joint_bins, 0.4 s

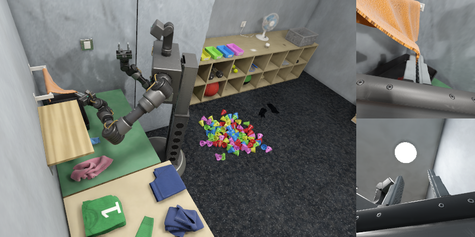R joints 1 -7 10 135 -30 43 89, 340 -195 1276, 0 24 97, 99 16 -4, 50. L joints 51 34 -86 107 29 -32 50, 630 60 1003, 84 -53 -8, -53 -85 0, 3. Torso joints 770. Base. Camera 155 1322 2058, -14 -71 -69, -99 6 15

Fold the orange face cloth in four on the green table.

128 128 128 128 128 128 128 115 134 129 130 134 113 116 138 0 128 128 128 128
